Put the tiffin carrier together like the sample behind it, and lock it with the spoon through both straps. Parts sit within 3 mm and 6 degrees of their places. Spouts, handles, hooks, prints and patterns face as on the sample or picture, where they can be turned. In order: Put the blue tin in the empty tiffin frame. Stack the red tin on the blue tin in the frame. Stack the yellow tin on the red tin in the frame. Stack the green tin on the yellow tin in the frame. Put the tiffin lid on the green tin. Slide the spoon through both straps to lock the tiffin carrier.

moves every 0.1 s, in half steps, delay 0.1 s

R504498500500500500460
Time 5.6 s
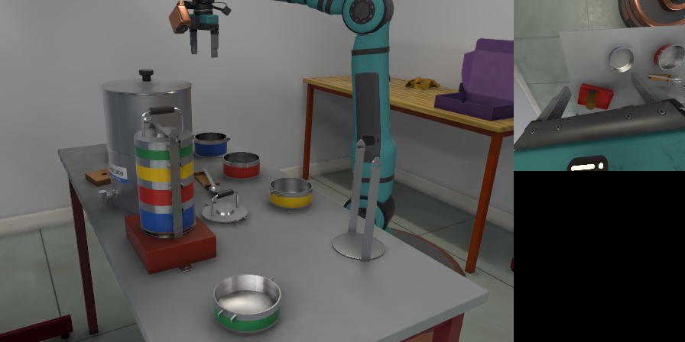C520 R459542643500600500564500423110

R503508492500502502460
R502524480499508506460
R501538468499516512460
R500548460500528518464
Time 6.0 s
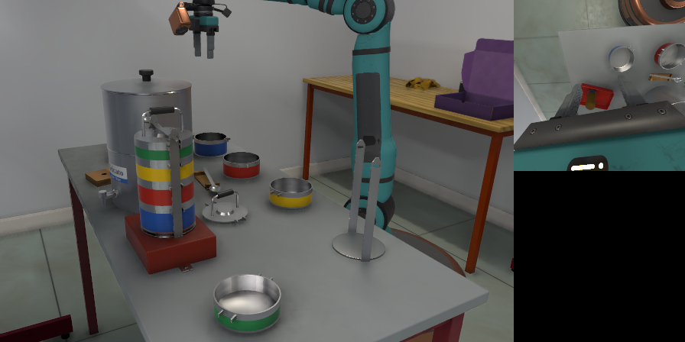C520 R459544641499600500563501422055

R499554458499536524500
R499556456499542526500
R497558457499542530500
R497558457499544530500
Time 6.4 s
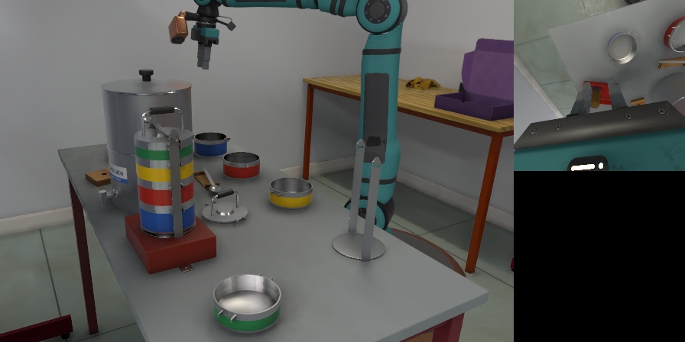C520 R459552635488599501547507412030

R496558459499544530500
R497556457499544530500
R496556459499542530500
R498556460499542530500
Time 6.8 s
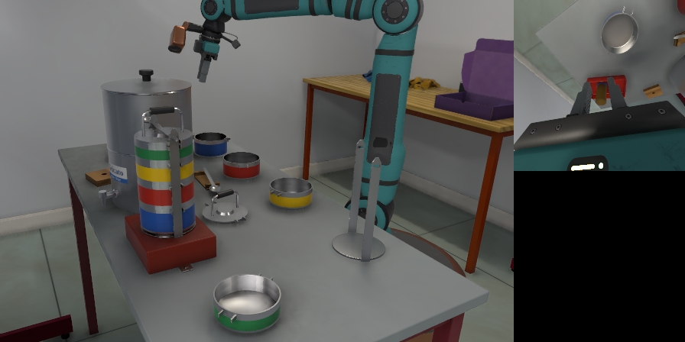C520 R457561629473596505524512404030

R498556462499544530500
R498556460497544530500
R498556462497544530500
R500556462499544530500
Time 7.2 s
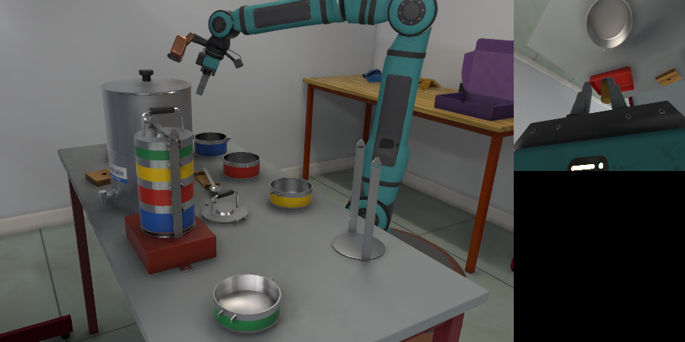C520 R457570623461591512499513401030

R500556462499544530500
R500556462501544530500
R500556464499544530500
R500556462499542530500
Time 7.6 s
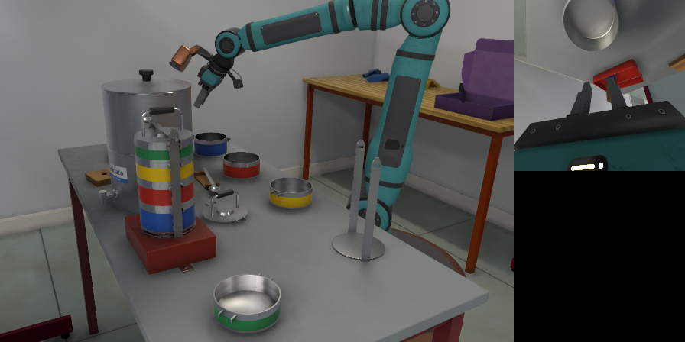C520 R456579617451584522474510404030

R502556462499542530500
R502558462499542528500
R504556464497536524500
R503552468498526518500
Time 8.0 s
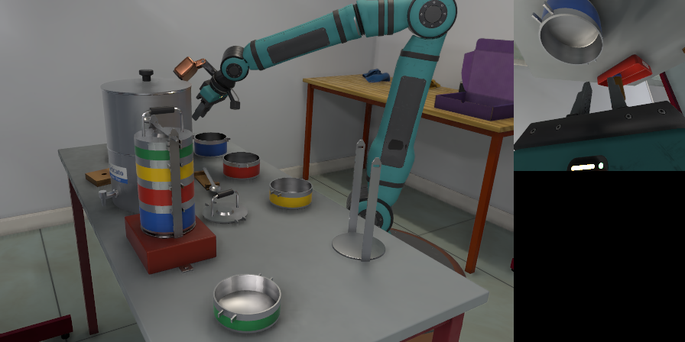C520 R456588612446577534452504412030

R503540476499516512500
hold
hold
hold
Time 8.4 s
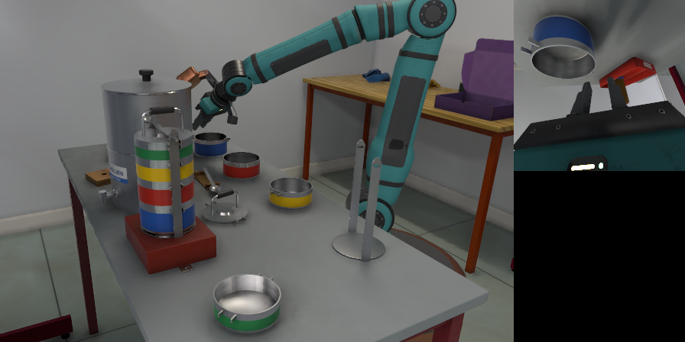C520 R456595608444573538444500417030

hold
hold
hold
hold
R504496500
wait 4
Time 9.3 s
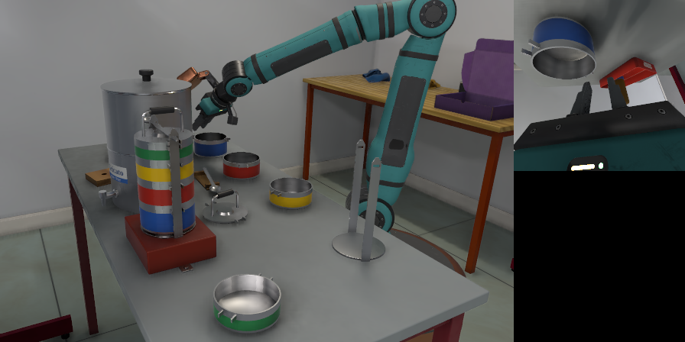C520 R456595608444573539444500417030

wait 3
R502514502500502502500
R500532504
R499546506
R500550504500502500500
R502548502
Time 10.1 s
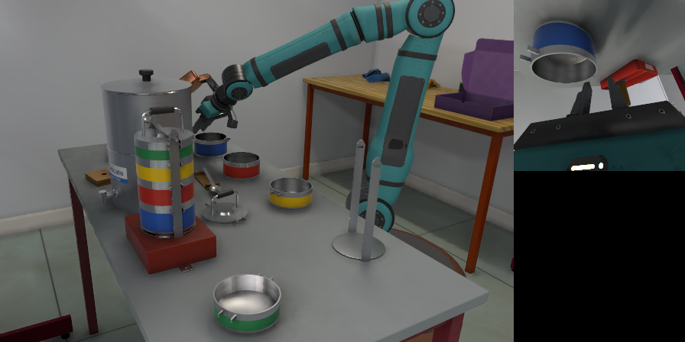C520 R456598608444573539443500418030

R502546500
R502540500
R502534500
R502522500
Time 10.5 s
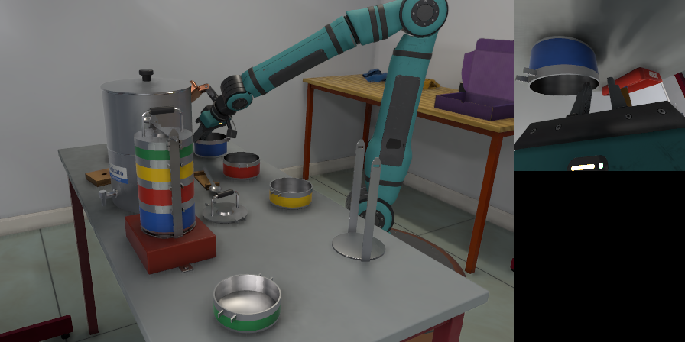C520 R456606609444573539442500418030

hold
hold
R504498500500500500470
hold
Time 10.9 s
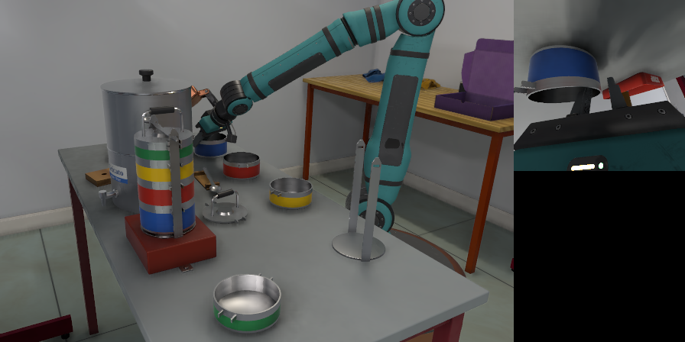C520 R456609609444573539442500418030

hold
R502498500
hold
hold
hold
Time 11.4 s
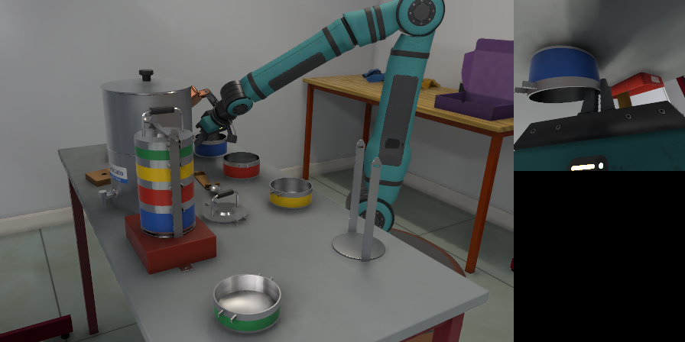C520 R456609609444573539442500418005

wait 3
R502478498
R507458495
R521434474
R540422450
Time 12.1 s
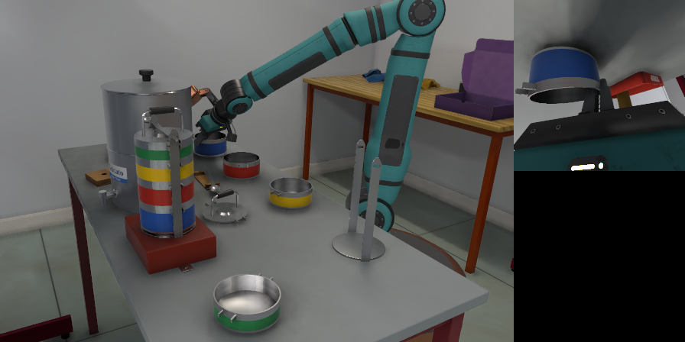C520 R456607609444573539442500418004

R559420420500498500500
R573422399500492500500
R581428386500482500500
R583432380500470500500
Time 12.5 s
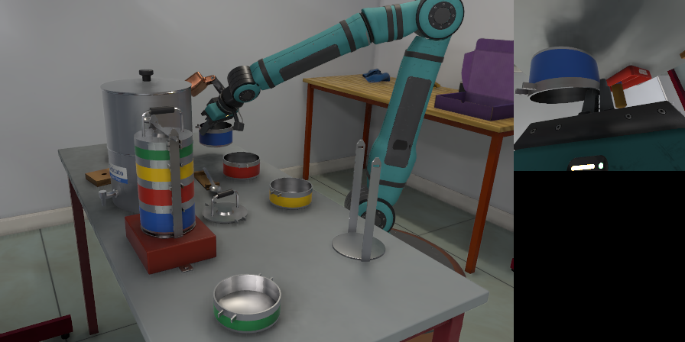C520 R463596599444573539443500418004

R584436376500460500500
R584436374500452500500
R586438372498448500500
R586438370498446500500
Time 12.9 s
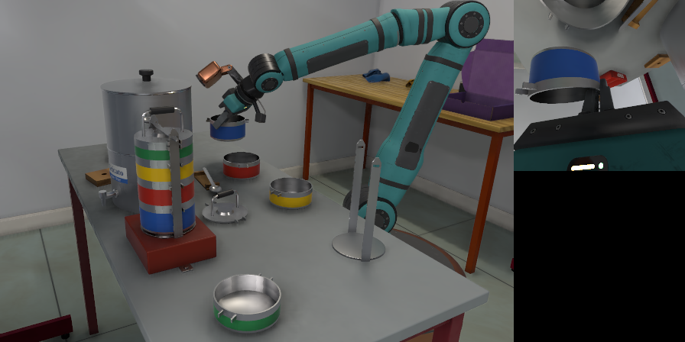C520 R475586580438573529458501409004

R588440371498446500500
R588440371498446500500
R588442371500446500500
R590442369500446500500
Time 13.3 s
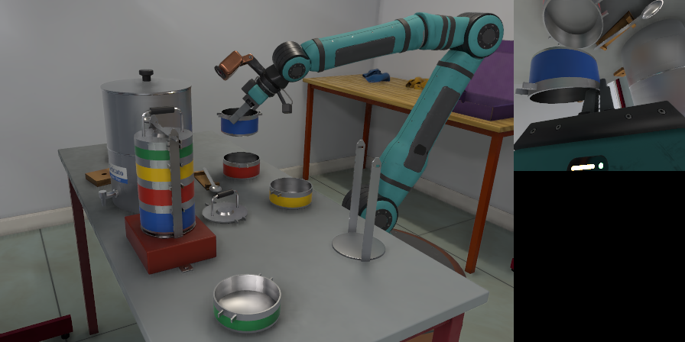C520 R488577561432573511484500401004

R590442369500446500500
R592442369498446498500
R592444369498446498500
R594446369498446498500
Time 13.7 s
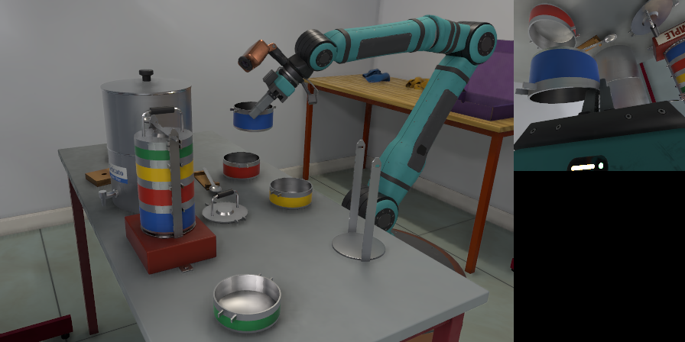C520 R502568541432573493511501401004

R594448369498446500500
R596448370498446500500
R598450370498446500500
R598452370500446498500
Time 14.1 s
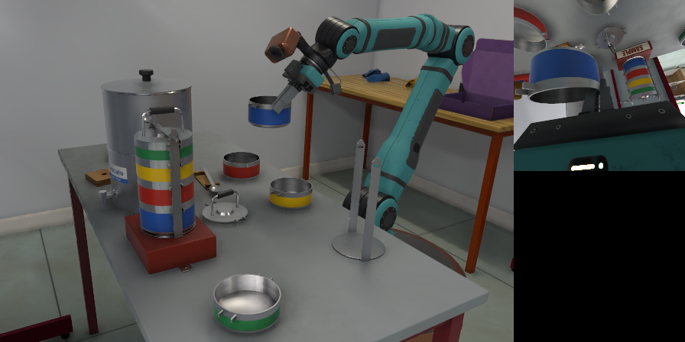C520 R516560522436573475538500407004

R601454368500446498500
R603458368500446498500
R605460366498446500500
R607464369498446500500
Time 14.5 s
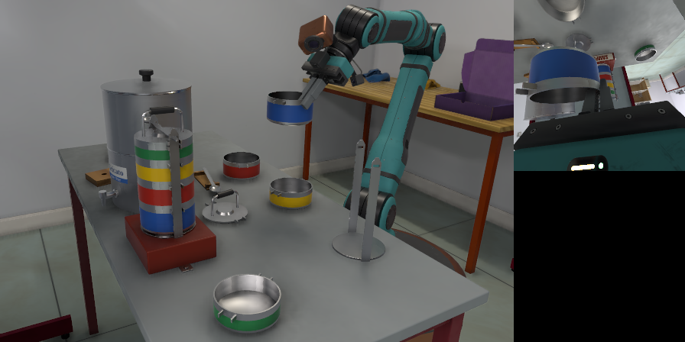C520 R531553502446573459561501421004

R607466369498446500500
R609472369500446498500
R611474369500448498500
R611480369500452498500
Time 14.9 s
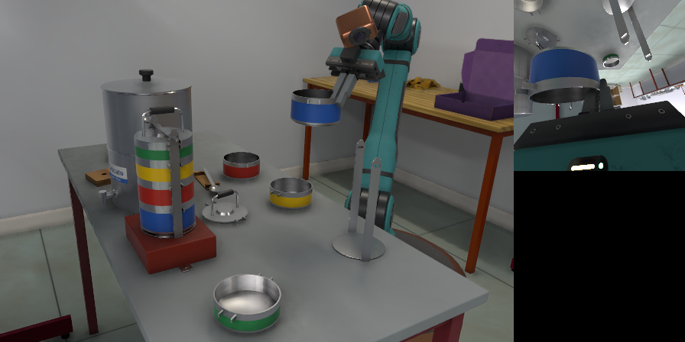C520 R547548483459573445581500441004

R610486371498462500500
R604496378498474500500
R587506399
R567514423
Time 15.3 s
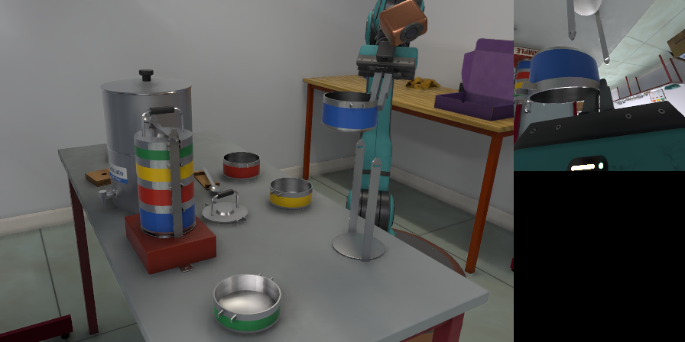C520 R563546464472573438591500459004

R541514452500496500500
hold
hold
hold
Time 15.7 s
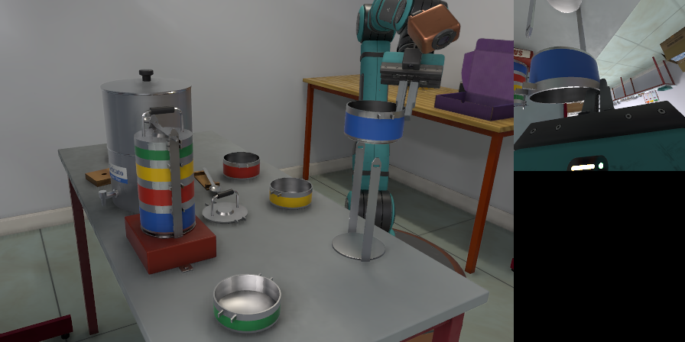C520 R571548454474573437593500462004

hold
hold
hold
R502498502
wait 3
R495504506500502502500
R491512509
R489526511498504502500
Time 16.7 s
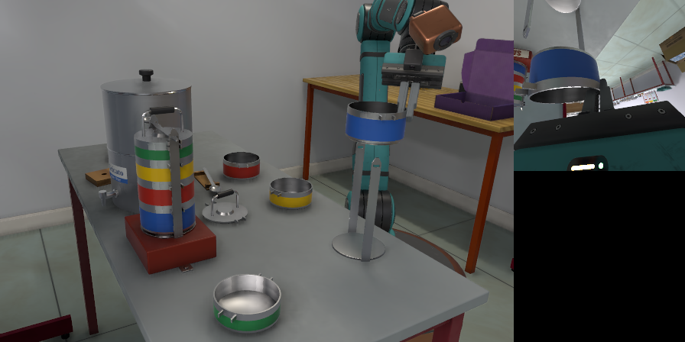C520 R571549454474573437593500462004

R493538507
R497554506
R500568502500500500500
R500582502
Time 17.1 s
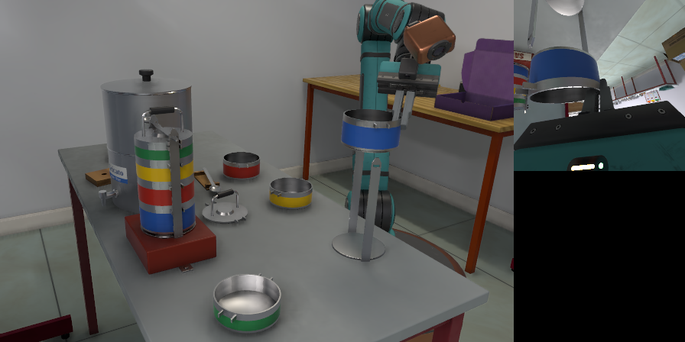C520 R570554455473572437592500461004

R502592502
R502598502
R502600502
R502602502
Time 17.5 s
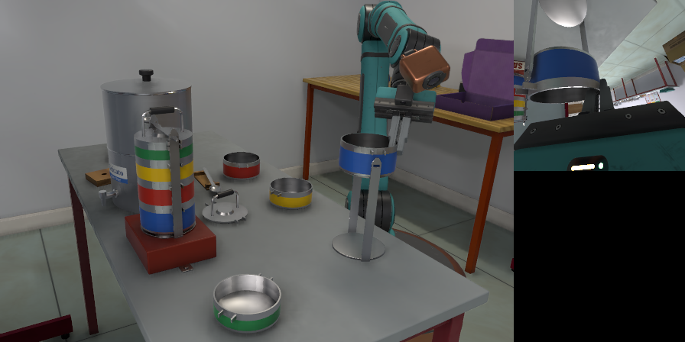C520 R570567455473573437592500461004

R502602502
R502602502
R502602502
R502602502
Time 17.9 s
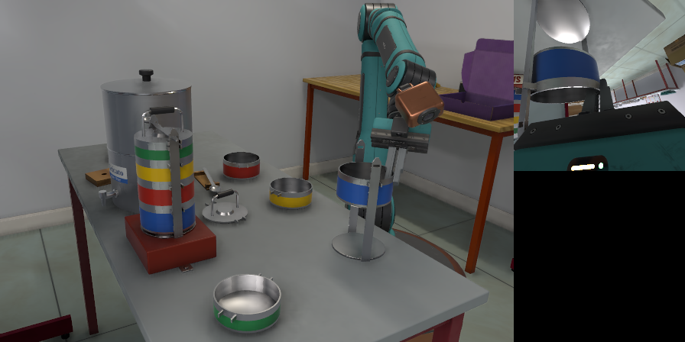C520 R570583455473573437592500461004

R502600502
R502590502
R502576502
R502558502
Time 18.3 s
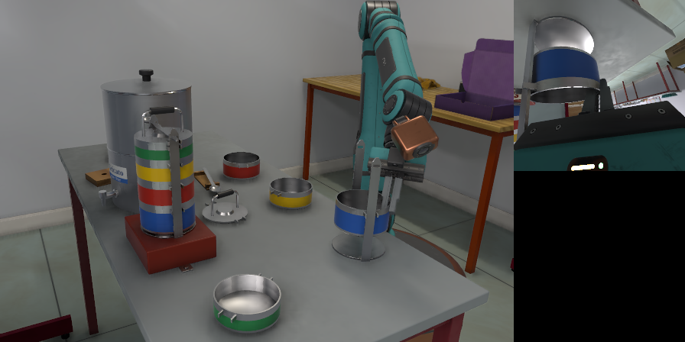C520 R570599455473573437592500461004

R502542502
R502526502
R500518502
R500510502
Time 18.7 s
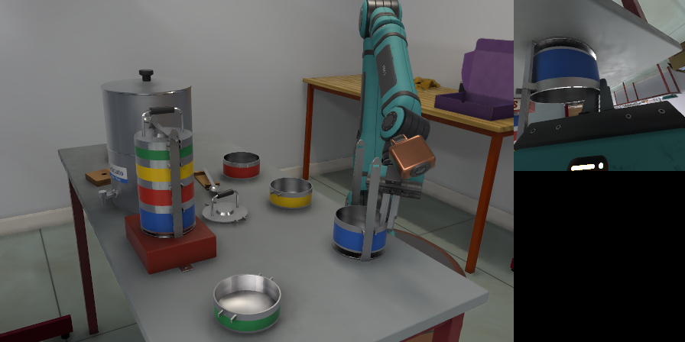C520 R570607455473573437592500461004

hold
hold
hold
R502498502
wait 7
R502498500500500500526
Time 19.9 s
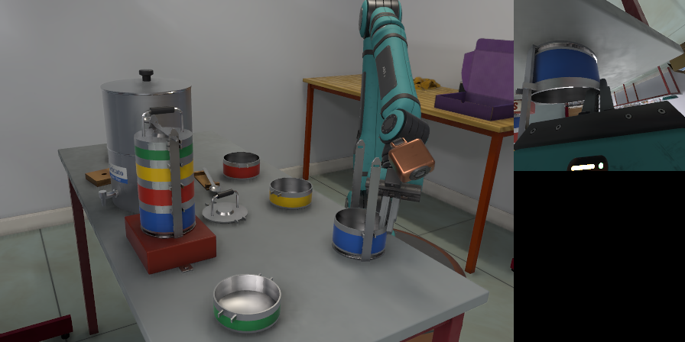C520 R570608455473573437592500461004

hold
hold
hold
R500494502
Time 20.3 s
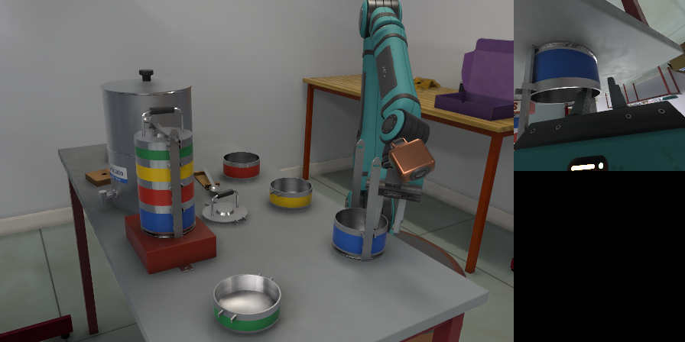C520 R570608455473573437592500461030

R500478502
R502458502
R505446507
R512442519
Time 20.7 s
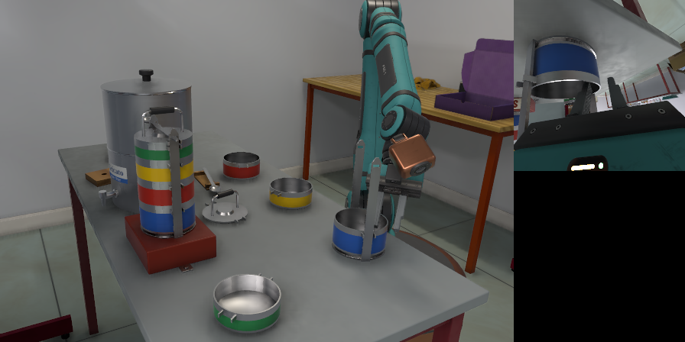C520 R570605455473573437592500461030

R523436547
R530434578498502500500
R523436609498504500500
R503444625498508502500
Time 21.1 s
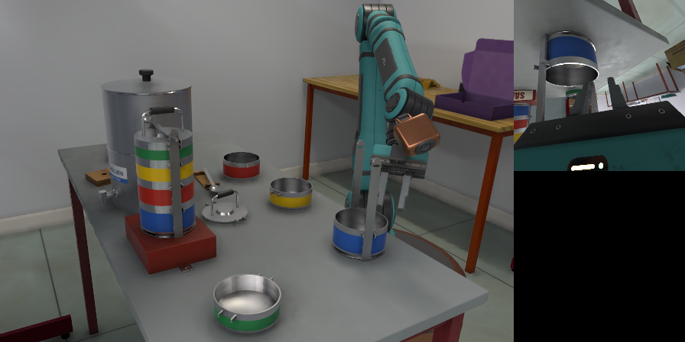C520 R573595462473573437592500461030

R472456630498510502500
R446468625498512502500
R428480611498512502500
R421490596500512502500
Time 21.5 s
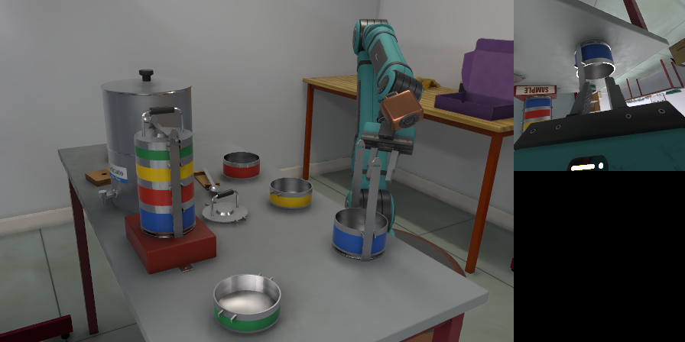C520 R569589481470571437590500456030

R421496580500512502500
R422500570500512502500
R423504564500510502500
R425506560500510502500
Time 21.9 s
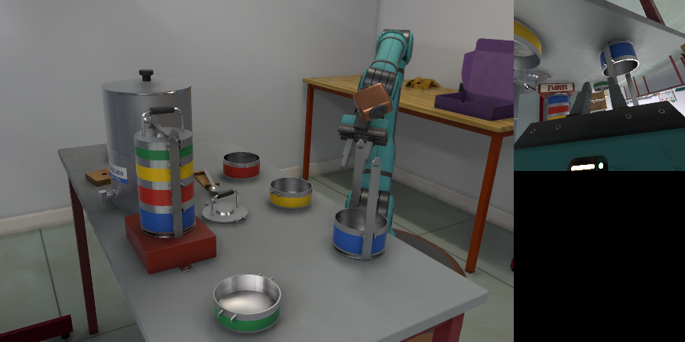C520 R557588494466571438587499451030

R426506556500510502500
R426506556500510502500
R426506556500510502500
R426508556500510502500
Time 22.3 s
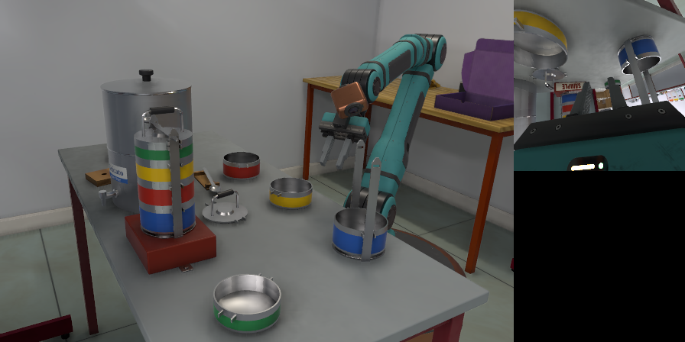C520 R546589503463570439585500447030

R426508556500510502500
R427508559500508502500
R427508559500506502500
R429510561500506502500
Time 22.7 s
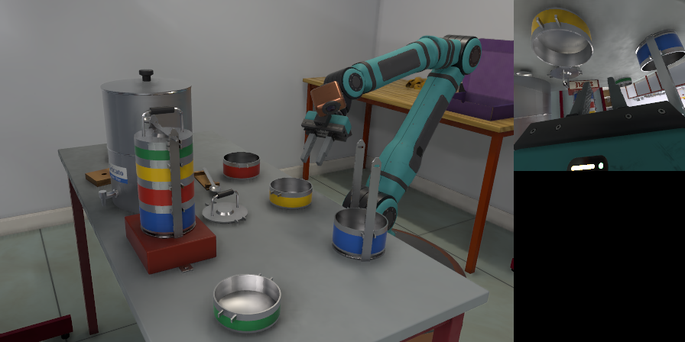C520 R536590512460570441583500444030

R431510563
R433510565
R432510567
R432510571
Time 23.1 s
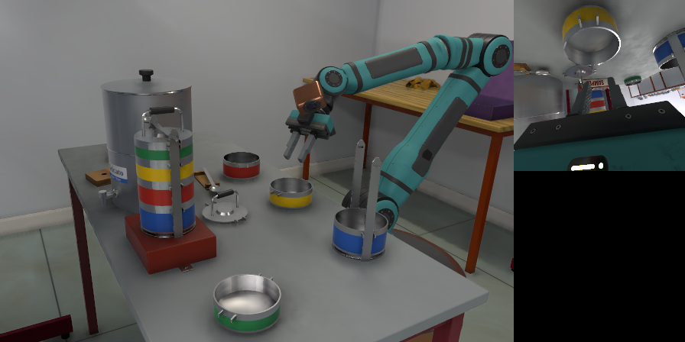C520 R526591521458569441582500442030

R431512577
R431512585
R430512591
R431512599
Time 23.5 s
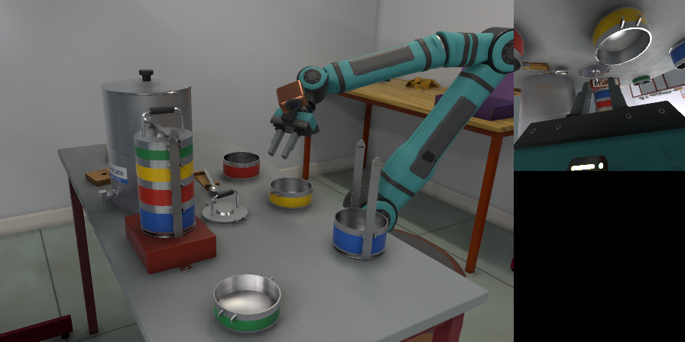C520 R516593532458569441582500442030

R434512608
R439514616
R450516609
R462520592
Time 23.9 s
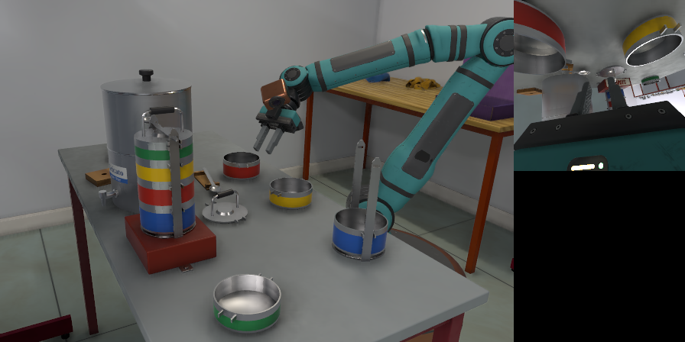C520 R507595548458569441582500442030

R477516564
R488512539
hold
R497502508
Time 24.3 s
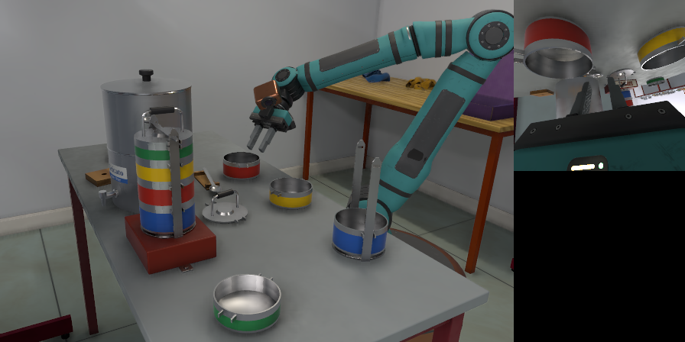C520 R503597558458569441582500442030

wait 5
R500498502
hold
hold
R496516502500504500500
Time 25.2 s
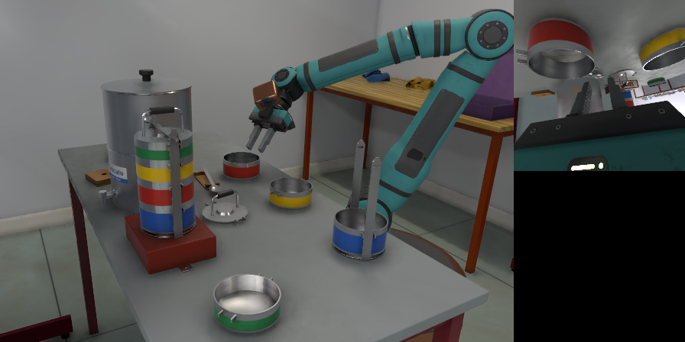C520 R503597558458569442581500442030

R494536501500508498500
R494558501500510498500
R496570502
R498564502
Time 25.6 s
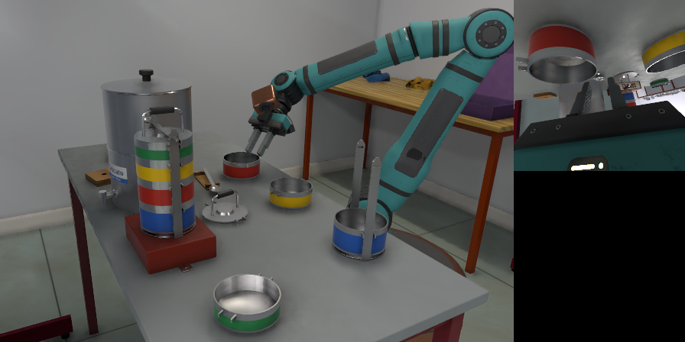C520 R502601558457570443580500440030

R500550502
hold
hold
hold
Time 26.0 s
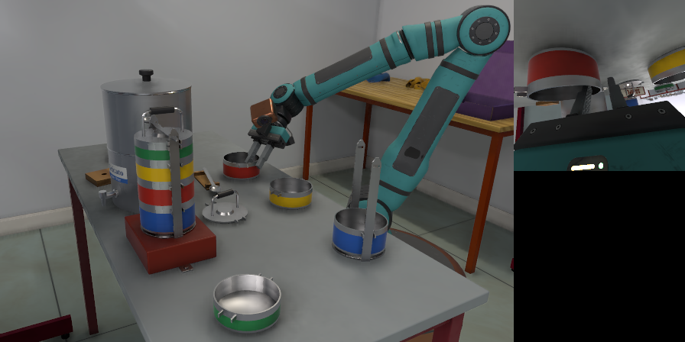C520 R501610558456570444579500438030

R500500500498500500470
hold
hold
hold
